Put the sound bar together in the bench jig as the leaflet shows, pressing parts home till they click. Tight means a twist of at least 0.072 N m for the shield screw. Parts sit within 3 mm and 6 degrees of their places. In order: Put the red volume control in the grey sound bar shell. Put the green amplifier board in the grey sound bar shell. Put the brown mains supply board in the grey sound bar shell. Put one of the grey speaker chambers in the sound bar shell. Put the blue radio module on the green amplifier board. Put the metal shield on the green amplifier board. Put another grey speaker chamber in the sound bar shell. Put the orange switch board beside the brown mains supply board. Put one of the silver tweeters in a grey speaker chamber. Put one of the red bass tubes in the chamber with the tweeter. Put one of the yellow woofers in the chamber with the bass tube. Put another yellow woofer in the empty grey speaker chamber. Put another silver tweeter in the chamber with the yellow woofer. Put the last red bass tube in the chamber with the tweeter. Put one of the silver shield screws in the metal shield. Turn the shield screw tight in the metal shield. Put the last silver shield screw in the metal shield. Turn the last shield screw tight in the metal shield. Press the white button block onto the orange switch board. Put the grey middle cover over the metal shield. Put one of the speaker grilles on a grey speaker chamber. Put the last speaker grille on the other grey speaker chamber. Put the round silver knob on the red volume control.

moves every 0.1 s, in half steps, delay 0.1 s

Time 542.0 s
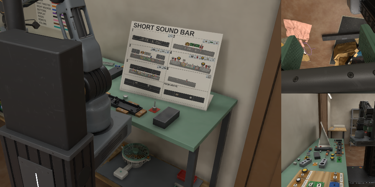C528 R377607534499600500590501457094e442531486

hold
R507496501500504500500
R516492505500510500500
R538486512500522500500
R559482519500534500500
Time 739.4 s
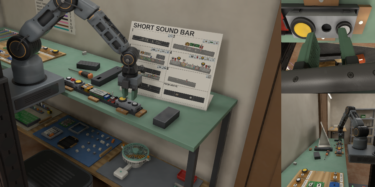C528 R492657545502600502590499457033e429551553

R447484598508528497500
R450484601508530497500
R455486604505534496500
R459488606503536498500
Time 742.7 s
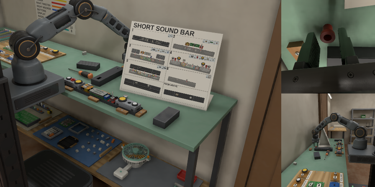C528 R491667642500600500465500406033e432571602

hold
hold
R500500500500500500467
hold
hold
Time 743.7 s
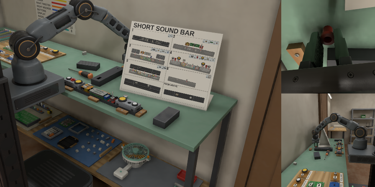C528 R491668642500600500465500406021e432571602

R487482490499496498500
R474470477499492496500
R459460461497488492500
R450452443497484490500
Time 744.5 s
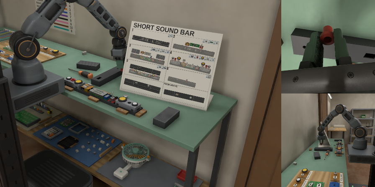C528 R477654625511599498479500402021e418548591

R488468397498496488500
R500474393497500490500
R511482392497504492500
R518490391498508497500
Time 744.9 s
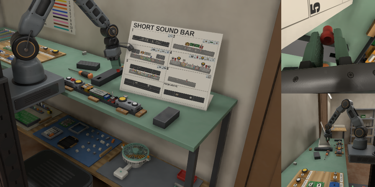C528 R474648606520598498483501401021e409538579

R525496390498514501500
R531502391501518504500
R534508394501520507500
R538514396502522509500
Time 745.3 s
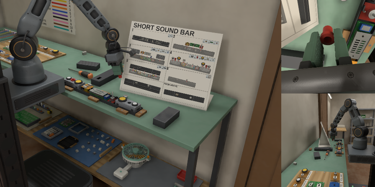C528 R479646580520598495474501403021e410537570

R537522399504526512500
R539528401505530516500
R538530409508528517500
R533530423508526514500
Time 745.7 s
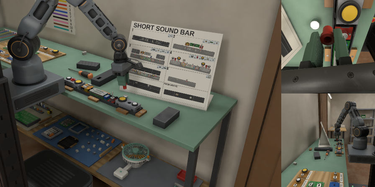C528 R487650558510599495457500410021e420543561

R524526440506522511500
R516518462503514508500
R508510481501508504500
R504504492
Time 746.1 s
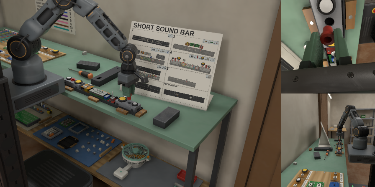C528 R492655546502600499444500417021e428550554

hold
hold
hold
R500504500
R500508500
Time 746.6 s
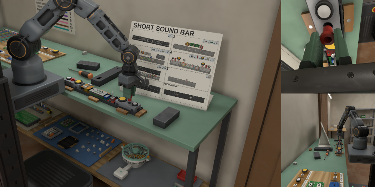C528 R493656544500600500442500419021e429551554

R498510501
R498510501503500500500
R498512501
R500512500
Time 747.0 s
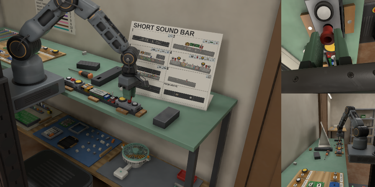C528 R493658544500600500442500418021e430552553

R500508500
R500506500
hold
hold
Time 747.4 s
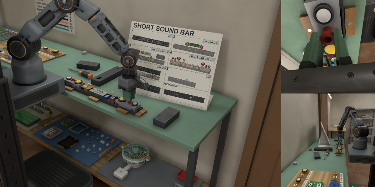C528 R493660544500600501442501419021e431553553

hold
R500502500
R500504500
R500510500
R500514500
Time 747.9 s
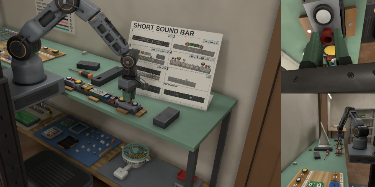C528 R493661544500600501442501418021e431554553

R500518500
R500520500
R500520500
R500526500
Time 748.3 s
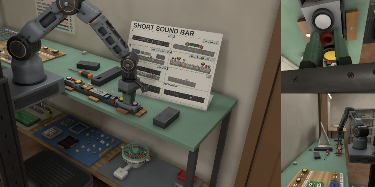C528 R493664544500600501442501419021e432555553

R500532500
R500534500
R500534500
hold
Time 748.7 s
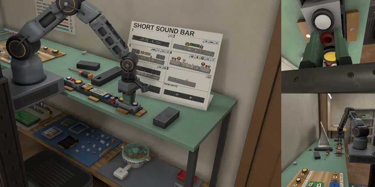C528 R493664544501600500442501419021e433556553

R500524500
R498516501
R498508501
R500500500
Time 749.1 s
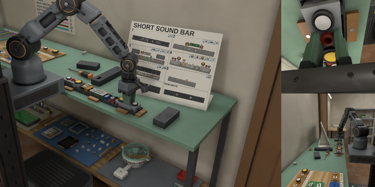C528 R493665544501600500442501419021e433556553

R500496500
R500494500
R500494500
hold
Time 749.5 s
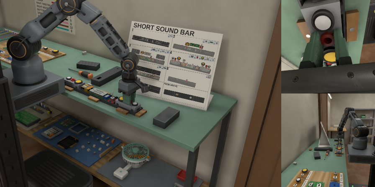C528 R493664544500600501442501419021e432555553

hold
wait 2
R498500501
R498502501
R498504501
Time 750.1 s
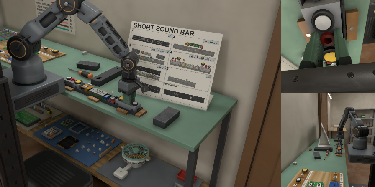C528 R493664544500600501442501419021e432555553

hold
R500502500500500500510
hold
hold
hold
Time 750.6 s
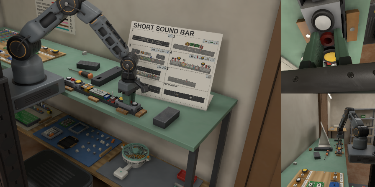C528 R493664544500600501442501419021e432555553

hold
hold
hold
R500494500
R500488500
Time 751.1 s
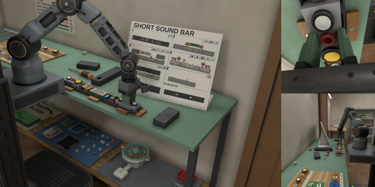C528 R493664544500600501442501419031e432555553

R498482501
R498478501
R500478500
R500484500
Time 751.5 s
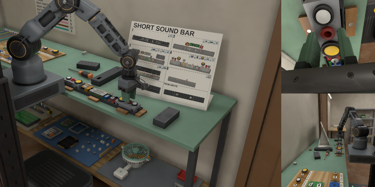C528 R492660544500600501442501418031e431553553

R502492499
hold
hold
hold
R493496511499498498500
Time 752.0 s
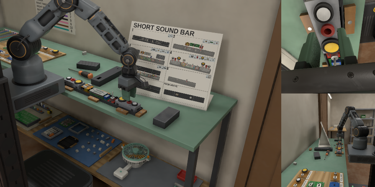C528 R493659544500600501442501419031e430552553

R487494523498494497489
R478488540496490495500
R469484558496488495500
R461480577496486495500
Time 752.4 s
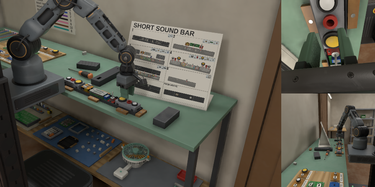C528 R490657549502600499445500416031e427550556

R457480588495484494500
R458482595495484494500
R459484596498484494500
R464488600499486496500
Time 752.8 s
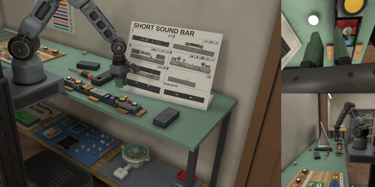C528 R481653567507600496455500411020e419542565

R467490603500488497500
R472494604499490498500
R479496606499492498500
R488500607502494499500
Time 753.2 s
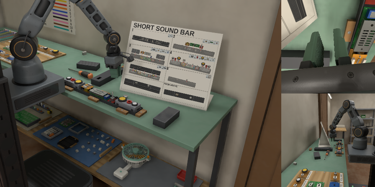C528 R474651586510599496463500407020e413539574

R493504607
R502508606501500502500
R510512607501502504500
R518514606502504503500
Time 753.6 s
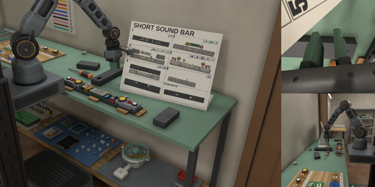C528 R472652611511599496466500406020e414542584

R524516604502508503500
R532516602504512505500
R540518599505514506500
R545520595503518508500
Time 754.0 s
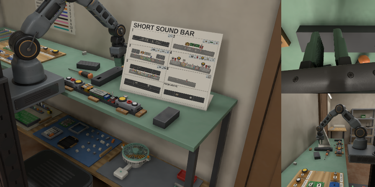C528 R476655634508600497461500408020e420552596

R548522592503520508500
R546520581505520506500
R542516566505520503500
R532510546504514502500
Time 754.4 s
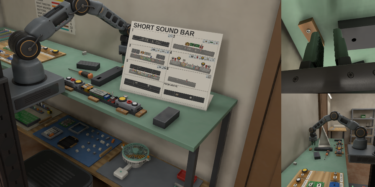C528 R486659654502600498449499414020e427570606

R520508528503510500500
R512502511
R504500502
hold
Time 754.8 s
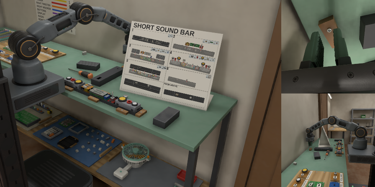C528 R490661661500600500442500419020e430579610

hold
R502504499
R503512498
R505520496
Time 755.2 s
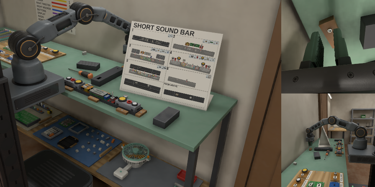C528 R490661661501600500442500419020e430579610

R505526496
R503530495
R503528495
R502520496
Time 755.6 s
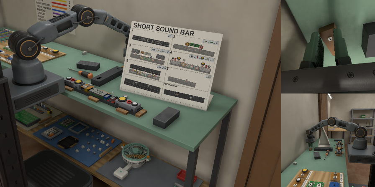C528 R491666660501600500442500419020e431582610

R500512500
R500506500
hold
hold
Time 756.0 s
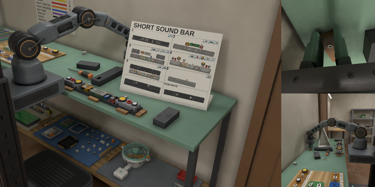C528 R492669659501600500442500419020e432584610

hold
R500500500501500502480
hold
hold
hold
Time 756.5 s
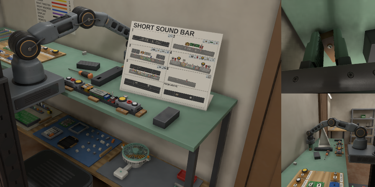C528 R492669659500600501442500419020e432584610

hold
hold
hold
hold
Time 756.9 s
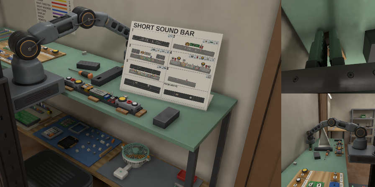C528 R492669659500600501442500419008e432584610

R498498501
R498492501
R496484495499498498500
R494476487
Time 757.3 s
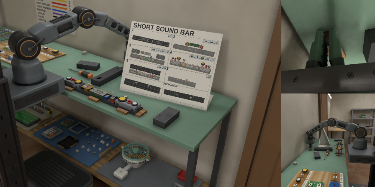C528 R491669660500600501442501419008e432584610

R488470472498494497500
R478464453498490497500
R469462435496488495500
R461464419495488494500
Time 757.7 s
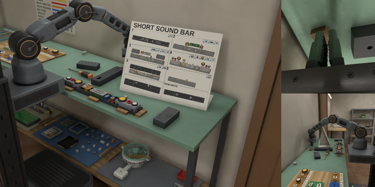C528 R490664655502600499445501417008e429573607

R456470410495488494500
R455474405496490495500
R459480403495492497500
R460484401496496498500
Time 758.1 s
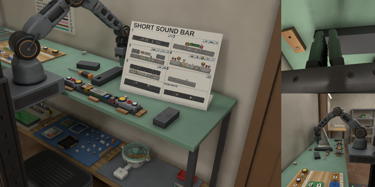C528 R480656635507600497453501412008e422555597

R463490399
R465496398499500498500
R468502398499502498500
R470508398498506501500
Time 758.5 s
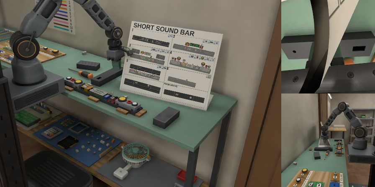C528 R472654613509599496455501411008e415544586

R475512397501508504500
R479516397502508506500
R482518397502510506500
R485522397502510506500
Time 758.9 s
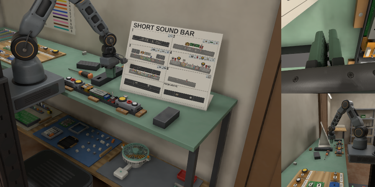C528 R467656591507600497450501413008e413540576

R488522405503510508500
R491520418503510508500
R494516438502508506500
R498510458502506503500
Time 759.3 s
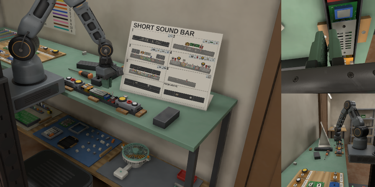C528 R464660571502600499444500417008e416540566

R500506477
R501502492
R500502497
R500500500
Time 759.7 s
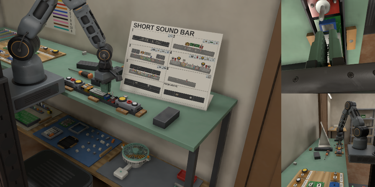C528 R464662565501600500442500419008e417541563

hold
hold
hold
R500496503501500502500
R499490508
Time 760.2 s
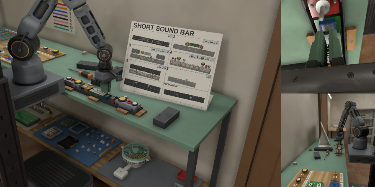C528 R464662565500600500442500419008e417541563

R496486524505500506500
R491486543507498512500
R487490567511498517500
R482494586515498522500
